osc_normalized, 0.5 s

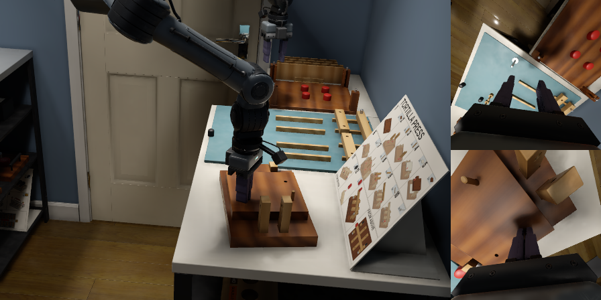R 468 -375 70, 1 0 -100, -17 -98 0, 7. L 399 329 201, 0 0 -100, 82 57 0, 46. Base. Camera 684 -1498 759, -21 87 -45, 96 26 5

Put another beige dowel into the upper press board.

[0.002, -0.006, 0.017, -0.003, 0.008, -0.001, 0.50, 0.000, 0.000, 0.000, 0.000, 0.000, 0.000, 0.02, 0.000, 0.000, 0.000]
